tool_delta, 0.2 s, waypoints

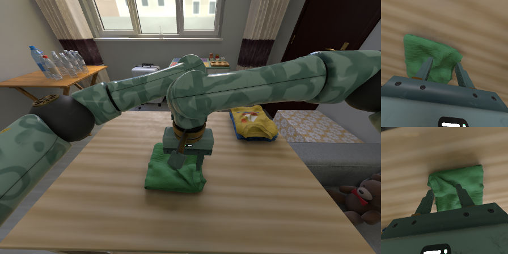R -11 310 211, -6 100 0, -100 -6 0, 55. L -9 310 344, -6 100 0, 100 6 1, 55. Base. Head 0 39. Camera 423, 0 63 78, 100 0 0

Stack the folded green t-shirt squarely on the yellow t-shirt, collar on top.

R499528502502500500500 L500472501498500500500 B500500500
